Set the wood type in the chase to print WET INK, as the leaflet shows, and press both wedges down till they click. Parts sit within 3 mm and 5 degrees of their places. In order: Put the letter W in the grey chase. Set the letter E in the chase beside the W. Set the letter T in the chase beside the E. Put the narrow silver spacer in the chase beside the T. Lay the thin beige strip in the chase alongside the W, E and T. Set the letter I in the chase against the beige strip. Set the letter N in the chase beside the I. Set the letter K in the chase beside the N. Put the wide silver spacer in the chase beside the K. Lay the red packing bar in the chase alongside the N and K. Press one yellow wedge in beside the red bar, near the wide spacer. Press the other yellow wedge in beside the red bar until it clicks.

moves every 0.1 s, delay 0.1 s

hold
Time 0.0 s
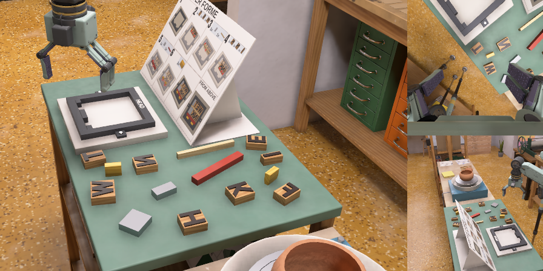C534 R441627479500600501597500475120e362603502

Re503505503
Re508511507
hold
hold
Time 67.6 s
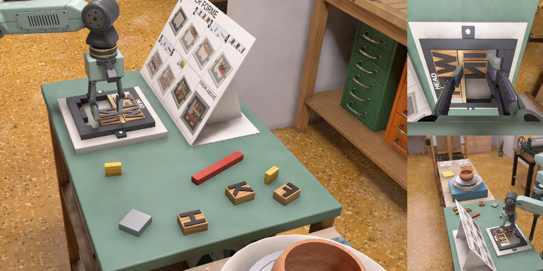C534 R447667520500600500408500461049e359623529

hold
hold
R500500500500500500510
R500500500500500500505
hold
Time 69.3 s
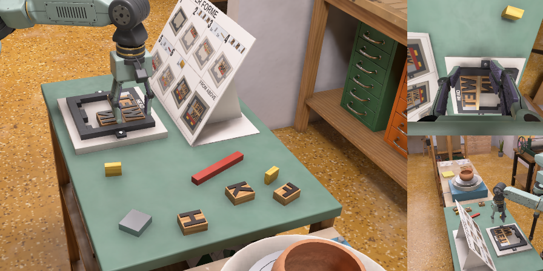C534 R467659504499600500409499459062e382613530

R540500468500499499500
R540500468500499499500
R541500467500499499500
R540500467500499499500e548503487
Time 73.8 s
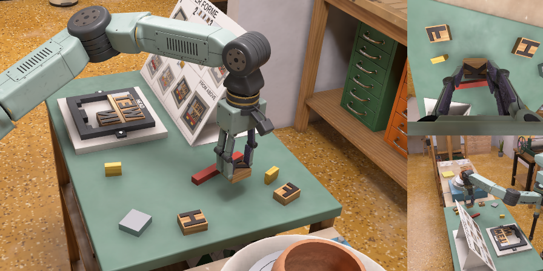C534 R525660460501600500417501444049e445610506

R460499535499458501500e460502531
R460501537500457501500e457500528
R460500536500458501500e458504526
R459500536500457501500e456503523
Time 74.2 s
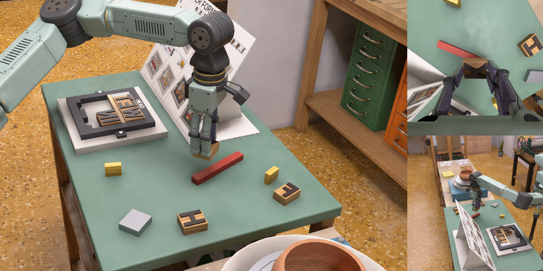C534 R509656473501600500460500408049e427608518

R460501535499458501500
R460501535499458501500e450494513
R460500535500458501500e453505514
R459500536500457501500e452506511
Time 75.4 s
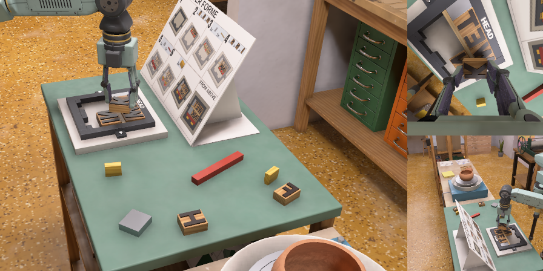C534 R454657520500600500600500496049e365610526

R474507523500473500500
R485510513500484501500
R494508506500493501500
R498504502
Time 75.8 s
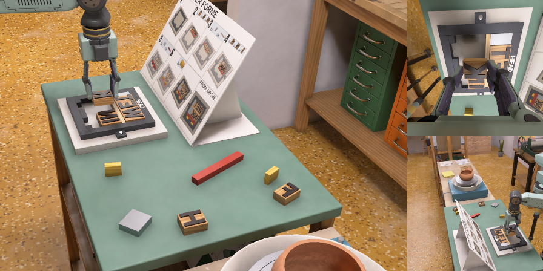C534 R443659529501600500593499536049e353608521

R500501500
hold
hold
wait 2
R500504500
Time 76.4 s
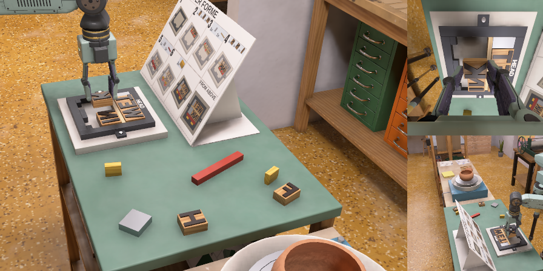C534 R442660530500600500592500539049e353609521

R500508500
R500512500
R501512500
R502510499
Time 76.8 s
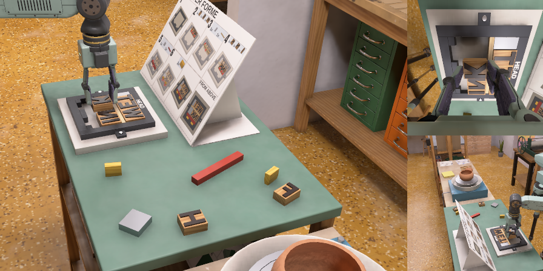C534 R442663530500600500592500539049e352610521

R504506499
R504503498
hold
R500501499
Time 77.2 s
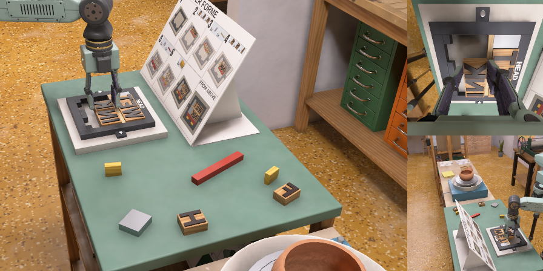C534 R443667529500600500592500539049e354611522

hold
hold
R500500500
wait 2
R500500500500500500510
R500500500500500500505
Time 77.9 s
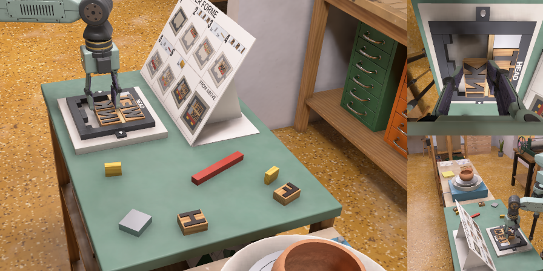C534 R443667529500600500592500539049e353611522

hold
hold
R500497500
R500493500
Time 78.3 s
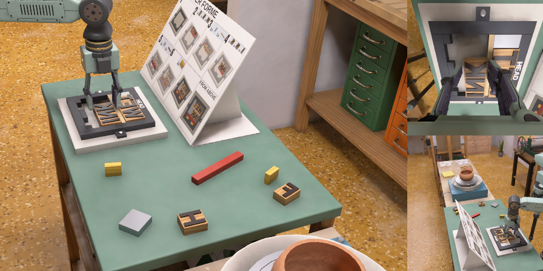C534 R443667529500600500592500539054e353611522

R501487497500502500500
R502482491500506500500
R506482478500516500508
R511490461500529500500e513503506
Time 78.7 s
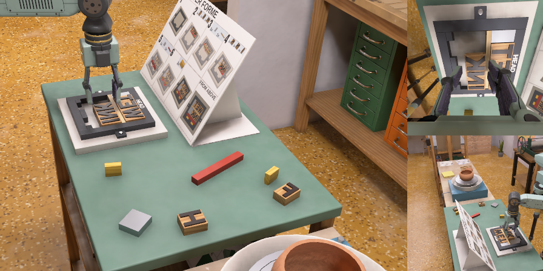C534 R444662528500600500593500536054e354609521

R515497449500537500500e520508511
R516500445500539500500
R515500446500539500500
R515501446500539500500
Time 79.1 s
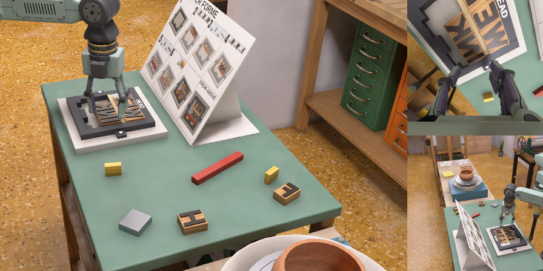C534 R450659508500600500599500488062e362610525

R515501446499539500500
R516500446499539500500
R516500446499540500500
R516500445499540500500
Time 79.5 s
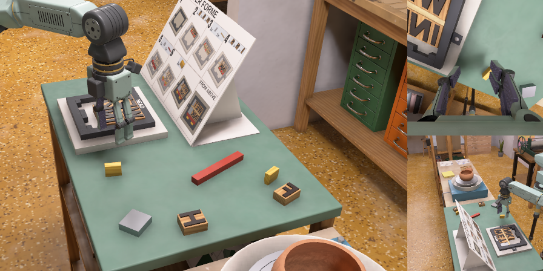C534 R457659483500600501571500430062e378611529

R515500445499540500500e558504498
R515500446500539500500e561504493
R516500447500538500500
R516500447499538500500
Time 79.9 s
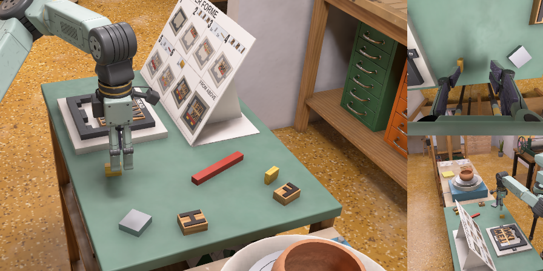C534 R463659462500600501527501404062e403612528

R515502447499539500500
R515506447499538500500
R512511458499530500500
R507515475499518500500
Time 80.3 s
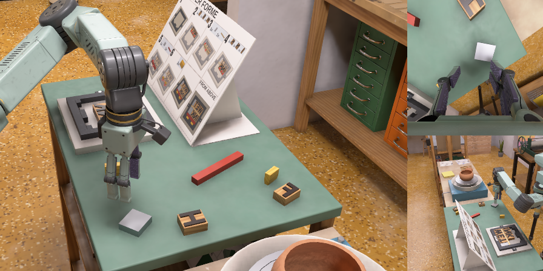C534 R470660440500600501471501404062e429612519

R503514490499508499500
R501508498
hold
hold
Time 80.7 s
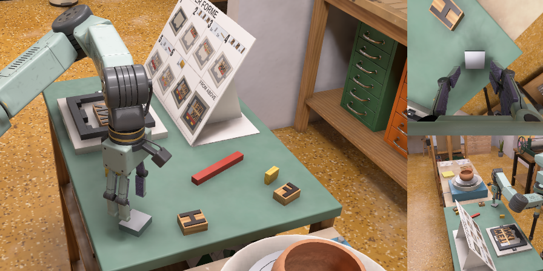C534 R472665433500600500455500411062e436615515

R500500500
hold
hold
R500509500
R500518500
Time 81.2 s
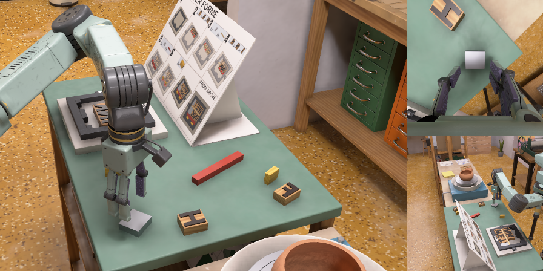C534 R472666433500600500455500411062e436615516

R500520500
R500517501
R500511500
R500505500
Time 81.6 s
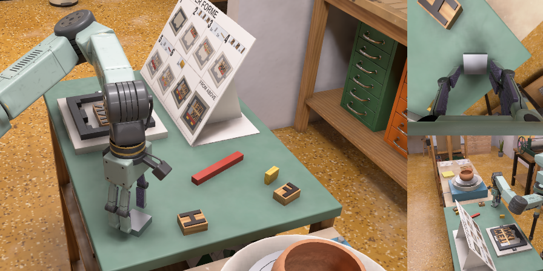C534 R472673434500600500455500411062e436618516

hold
hold
R500500500500500500477
R500501500
hold
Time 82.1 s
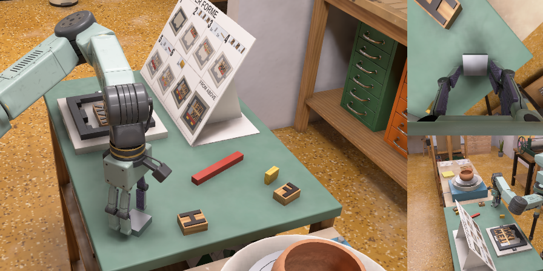C534 R472674434500600500455500411061e437619516

hold
hold
hold
hold
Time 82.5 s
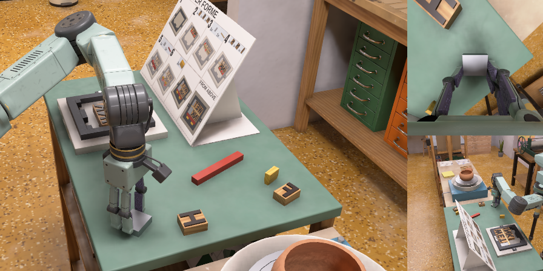C534 R472674433500600500455500411049e437619516

hold
hold
hold
R500496500
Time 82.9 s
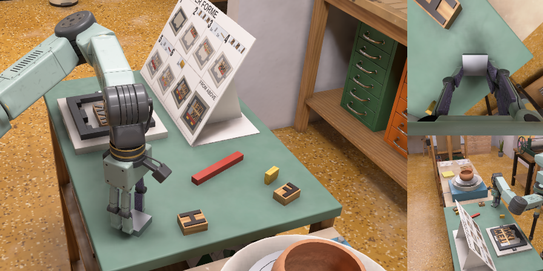C534 R472674433500600500455500411049e437619516

R500490500
R499480500e499494498
R499473503e497492499
R496467514500502500500e487493506
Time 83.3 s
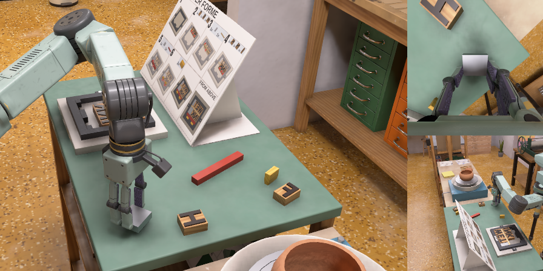C534 R472670434500600500455500411049e436617516

R492467527500505500500
R487478541500508500500
R485493548501509501500e452503526
R484500553501509501500e444502525
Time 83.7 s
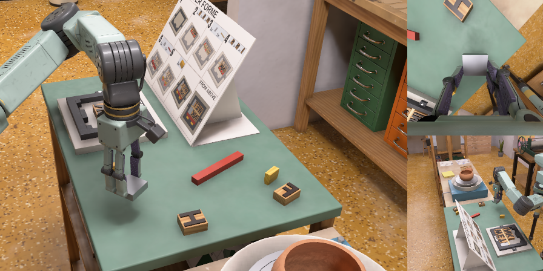C534 R469658444501600499449500414049e427617522

R484500553501509500500e441500520
R484500552500510500500e440500515
R483500553500510501500e438499511
R484499552501510500500e441497505
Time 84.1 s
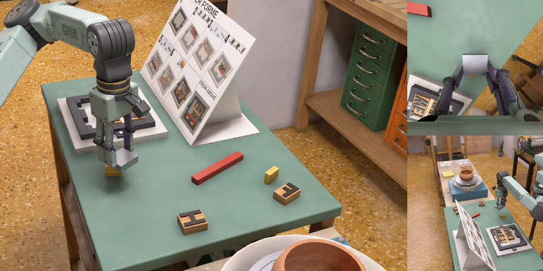C534 R462658466501600500438500422049e401618531

R484500552501510500500e443496500
R484500553501509500500e448499497
R484500553501509500500e453500495
R484500553501510500500e458502494
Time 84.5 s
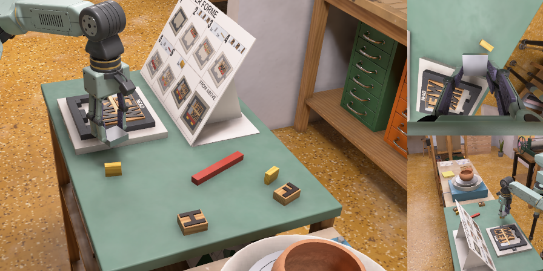C534 R454658488501600500427500431049e377618531

R484499553501510501500e463499492
R484499552500510501500e468498491
R485500552500510500500e471494489
R485500552501509500500e476495490
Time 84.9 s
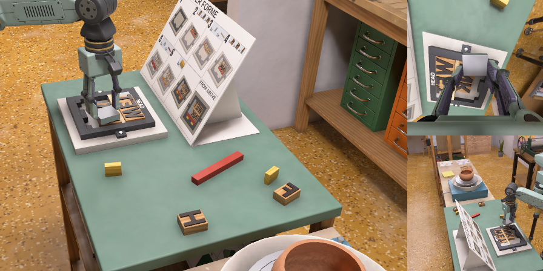C534 R447657511500600499418499443049e361618528

R484500553501509500500e482503494
R485501550501509500500e486501495
R486504547501509500500e488496494
R490507534501507500500e492498496
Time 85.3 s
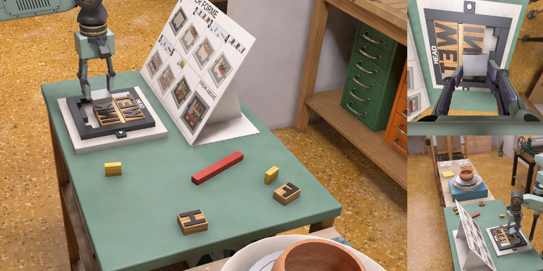C534 R440658532500600499411500455049e352618524

R495510518
R499508507501501500500
hold
hold
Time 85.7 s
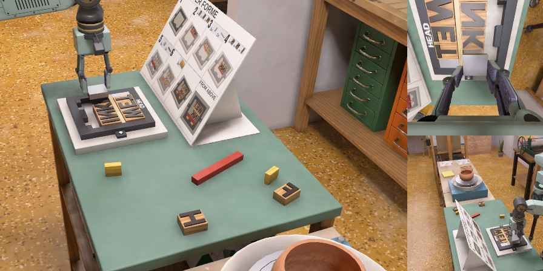C534 R437661543500600500408500460049e350618523

hold
hold
R500500500
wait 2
R500504499
R500507499
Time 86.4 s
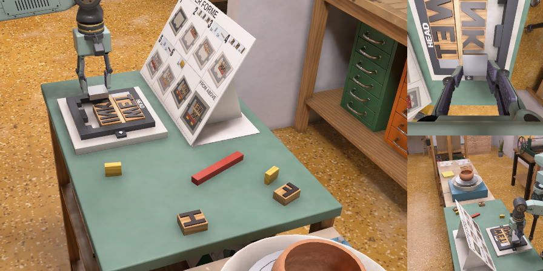C534 R437661542500600500408500460049e350618523

R500507500
R500505500
R501503498
R501502497
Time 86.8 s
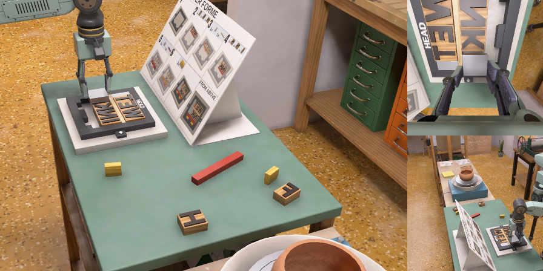C534 R437664542500600500408500460049e350620524

R501502498
R501504500
R502506501
R503506501
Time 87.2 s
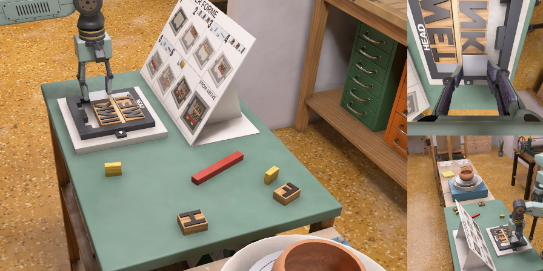C534 R437665541500600500408500460049e350620524

R502505501
R502503501
hold
hold
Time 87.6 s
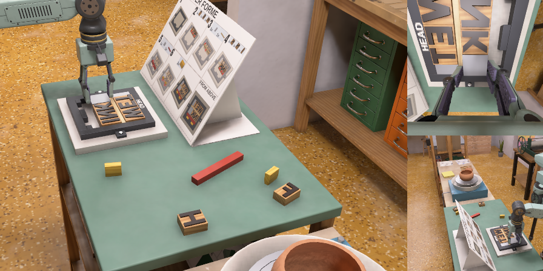C534 R438668542500600500408500460049e351621525

R500500500500500500510
R500500500500500500504
hold
hold
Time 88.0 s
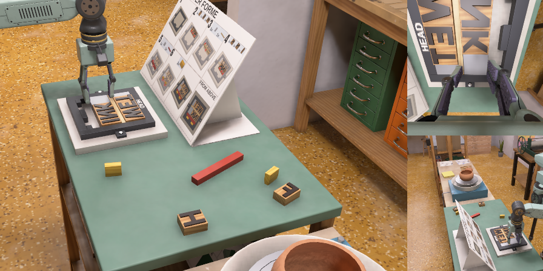C534 R438668542500600500408500461053e351621525

R500499500
R500496500
R501490499
R504482496500497500500
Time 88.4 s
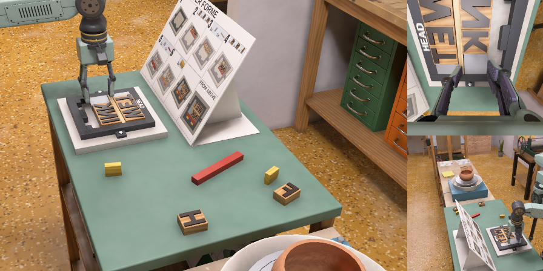C534 R438667542500600500408500461053e351621525

R509478491500493500479
R521484479500484500500
R533492467500474500500
R539498461500469500500
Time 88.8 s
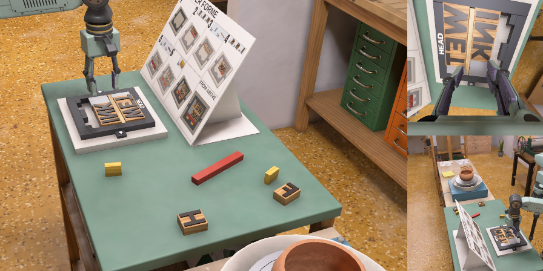C534 R445659536500600500416500445046e355615524

R539499461500469500500e536490506
R539500460500469499500e540497508
R540501461500469499500e542501508
R540500461499468499500e545497504
